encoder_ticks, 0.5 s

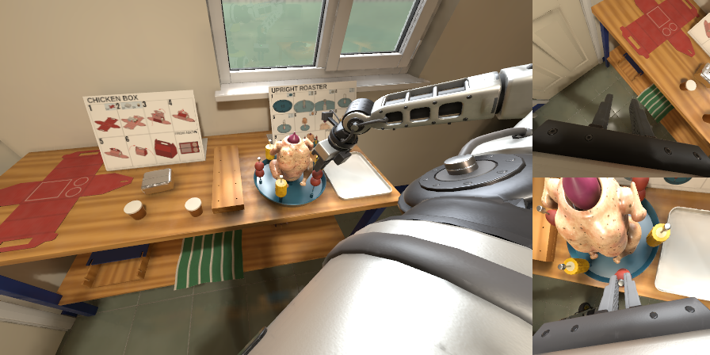R joints 42 106 -66 120 -101 47 30, 333 -466 160, 32 -4 -95, -13 -99 0, 11. L joints 74 79 -66 117 -110 78 46, 466 371 284, 50 7 -86, 14 -99 0, 30. Torso joints 476. Base. Head -40 45. Camera 102 -52 552, 54 -45 -71, -64 -77 0
2524,3255,1296,3410,901,2587,2386,11,2895,2950,1299,3376,797,2932,2567,30,476,0,0,2048,1595,2560

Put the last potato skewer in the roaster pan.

2506,3227,1281,3388,874,2570,2396,9,2895,2950,1299,3376,797,2932,2567,30,476,0,0,2048,1595,2560
